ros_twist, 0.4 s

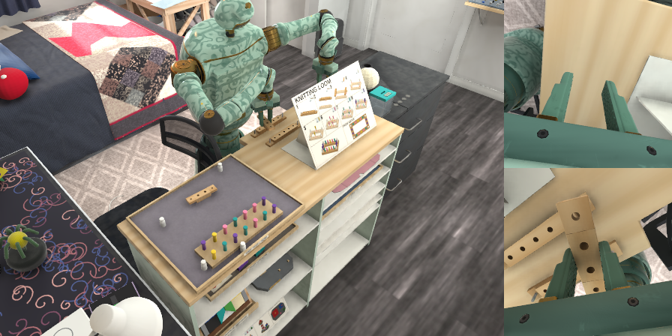R 384 -58 90, 4 0 -100, -32 -95 -1, 27. L 373 329 101, 0 1 -100, 100 0 0, 36. Base. Camera 1341 -1010 1050, -55 50 -67, 68 73 -2

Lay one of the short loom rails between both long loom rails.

right_twist: {linear: {x: -0.015, y: 0.243, z: -0.001}, angular: {x: -0.02, y: -0.02, z: 0.51}}
right_gripper: {position: 0.016}
left_twist: {linear: {x: 0.000, y: 0.000, z: 0.000}, angular: {x: 0.00, y: 0.00, z: 0.00}}
left_gripper: {position: 0.036}
cmd_vel: {linear: {x: 0.000, y: 0.000}, angular: {z: 0.000}}
